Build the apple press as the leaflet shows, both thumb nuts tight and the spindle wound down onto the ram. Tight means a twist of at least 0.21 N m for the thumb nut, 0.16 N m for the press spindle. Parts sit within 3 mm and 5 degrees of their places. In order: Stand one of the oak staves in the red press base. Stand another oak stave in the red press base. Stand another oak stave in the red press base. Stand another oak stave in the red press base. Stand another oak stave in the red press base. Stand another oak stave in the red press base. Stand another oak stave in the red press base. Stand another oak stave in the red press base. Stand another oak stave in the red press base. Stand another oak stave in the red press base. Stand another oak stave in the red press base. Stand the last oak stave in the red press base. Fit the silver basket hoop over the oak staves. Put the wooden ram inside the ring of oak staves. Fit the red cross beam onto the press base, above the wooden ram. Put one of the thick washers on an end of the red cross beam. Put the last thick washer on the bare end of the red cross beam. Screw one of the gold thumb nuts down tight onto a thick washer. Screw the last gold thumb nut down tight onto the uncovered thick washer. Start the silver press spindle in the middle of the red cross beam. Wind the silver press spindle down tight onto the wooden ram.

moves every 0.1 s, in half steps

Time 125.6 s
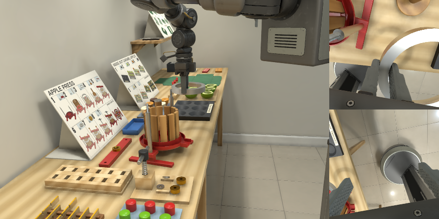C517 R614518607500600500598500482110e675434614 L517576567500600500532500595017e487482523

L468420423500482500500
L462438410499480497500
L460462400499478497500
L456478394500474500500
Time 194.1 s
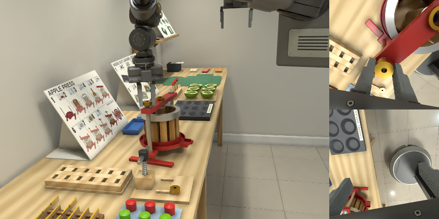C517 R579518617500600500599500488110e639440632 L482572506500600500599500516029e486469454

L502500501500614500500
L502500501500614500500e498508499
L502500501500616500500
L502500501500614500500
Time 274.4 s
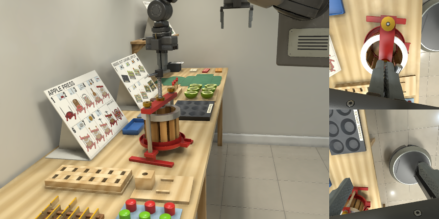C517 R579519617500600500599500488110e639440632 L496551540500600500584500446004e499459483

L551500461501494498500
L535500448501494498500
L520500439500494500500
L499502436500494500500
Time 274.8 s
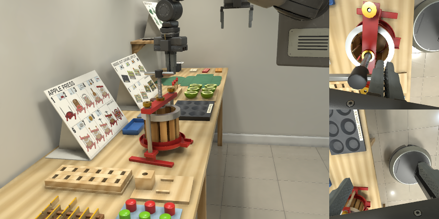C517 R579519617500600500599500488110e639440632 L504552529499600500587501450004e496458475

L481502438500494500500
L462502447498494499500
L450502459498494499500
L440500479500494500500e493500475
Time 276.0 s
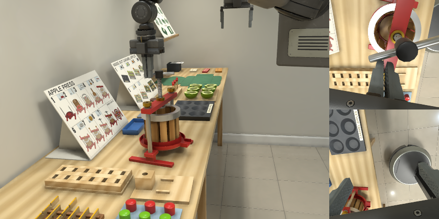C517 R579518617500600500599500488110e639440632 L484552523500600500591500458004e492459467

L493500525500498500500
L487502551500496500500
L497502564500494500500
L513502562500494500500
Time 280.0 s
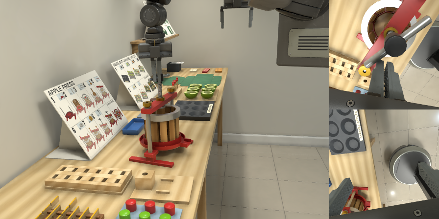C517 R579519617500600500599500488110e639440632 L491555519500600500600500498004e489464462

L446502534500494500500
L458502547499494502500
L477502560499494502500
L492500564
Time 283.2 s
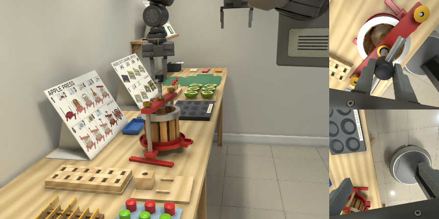C517 R579519617500600500599500488110e639440632 L493556530500600500599500510029e492465472

L500500500500554500500
L502500501500566500500
L502500501500568500500
L502500501500568500500
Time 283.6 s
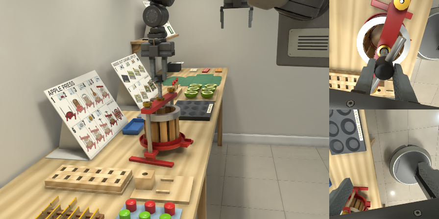C517 R579519617500600500599500488110e639440632 L493556530500600500593500463029e493463473

L502500501500570500500
L502500501500570500500
L502500501500570500500
L500500500500570500500e509480504
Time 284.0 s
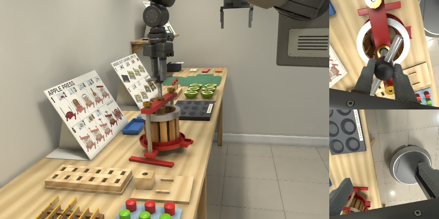C517 R579519617500600500599500488110e639440632 L493556530500600500564500423029e494460473

L500500500500566500500
L500500500500544500500
hold
L498500499500504500500
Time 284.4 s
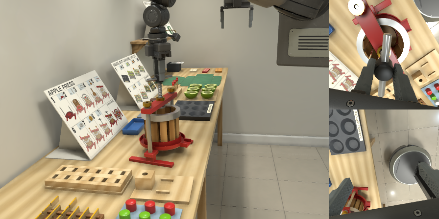C517 R579519617500600500599500488110e639440632 L493556530500600500544500410029e496458474

hold
hold
L498500499500502500515
hold
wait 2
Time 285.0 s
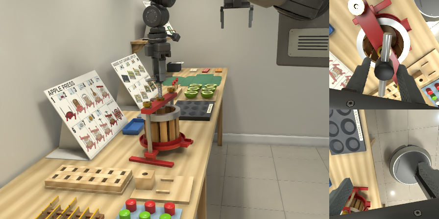C517 R579519617500600500599500488110e639440632 L493556530500600500543500410044e495458474

hold
hold
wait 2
L500472500
L503444499
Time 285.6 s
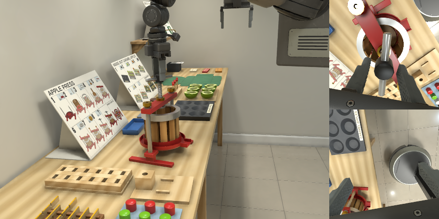C517 R579519617500600500599500488110e639440632 L493556530500600500543500410044e496457474

L510418498
L524410495500500500536
L551422487
L578446481
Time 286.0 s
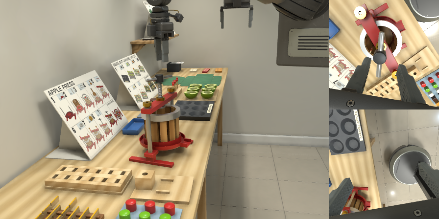C517 R579519617500600500599500488110e639440632 L498537529500600500543500410044e500446470

L593470477
L597486476
L602498476e513484501
L602504474e515484511
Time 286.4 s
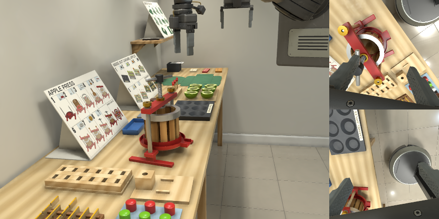C517 R579519617500600500599500488110e639440632 L518533524499600500543501410080e502441468

L602506474
L600506475
L585506480
L563504485
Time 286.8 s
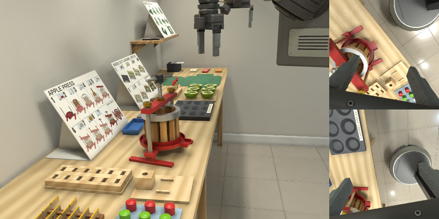C517 R579519617500600500599500488110e639440632 L537534519499600500543501410080e506438472

L536502492
hold
hold
hold
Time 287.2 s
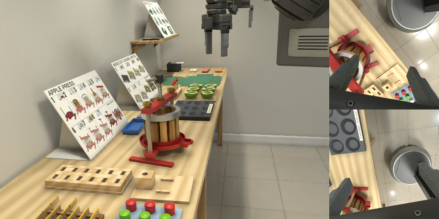C517 R579519617500600500599500488110e639440632 L542534518500600500543500410080e507438474

hold
hold
hold
hold
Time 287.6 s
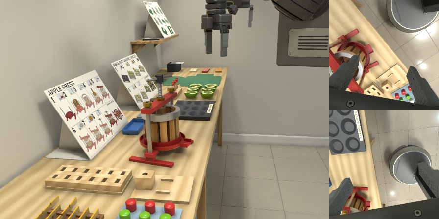C517 R579519617500600500599500488110e639440632 L542534518500600500543500410080e507438474

hold
hold
hold
hold
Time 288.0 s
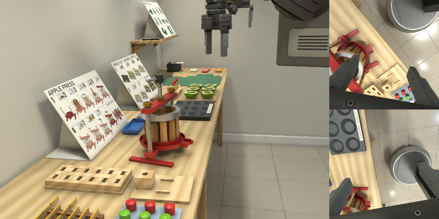C517 R579519617500600500599500488110e639440632 L542534518500600500543500410080e507438474

done
